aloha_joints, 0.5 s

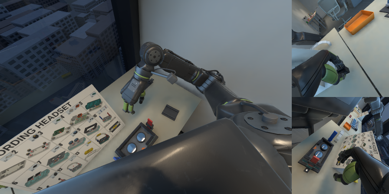R joints 52 33 -49 122 96 -92 -39, 299 -54 212, 1 0 -100, -49 87 0, 41, tips 14 19 125, 24 75 126, 7 74 125, -10 40 66, -21 39 60. L joints 45 85 -74 82 105 -96 -159, 234 535 62, 0 -1 -100, 88 47 0, 13, tips 15 -31 124, 24 -58 126, 6 -60 125, -10 -43 56, -22 -41 51. Torso joints 447. Base. Head -20 58. Camera 88 -21 622, 50 -18 -85, -34 -94 0
[0.793, 1.490, -1.287, 1.436, 1.838, -1.671, -2.769, 0.13, 0.015, -0.031, 0.124, 0.024, -0.058, 0.126, 0.006, -0.060, 0.125, -0.010, -0.043, 0.056, -0.022, -0.041, 0.051, 0.908, 0.579, -0.851, 2.137, 1.675, -1.610, -0.686, 0.43, 0.014, 0.019, 0.125, 0.024, 0.075, 0.126, 0.007, 0.074, 0.125, -0.010, 0.040, 0.066, -0.021, 0.039, 0.060, 0.447, 0.000, 0.000, 0.000, -0.347, 1.010]

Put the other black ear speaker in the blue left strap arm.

[0.791, 1.500, -1.287, 1.454, 1.839, -1.666, -2.760, 0.00, 0.016, -0.041, 0.122, 0.023, -0.052, 0.125, 0.006, -0.056, 0.124, -0.011, -0.044, 0.055, -0.022, -0.042, 0.051, 0.904, 0.588, -0.846, 2.149, 1.678, -1.608, -0.685, 0.43, 0.015, 0.019, 0.125, 0.024, 0.075, 0.126, 0.006, 0.075, 0.125, -0.010, 0.041, 0.065, -0.021, 0.039, 0.060, 0.447, -0.049, -0.052, 0.170, -0.346, 1.010]
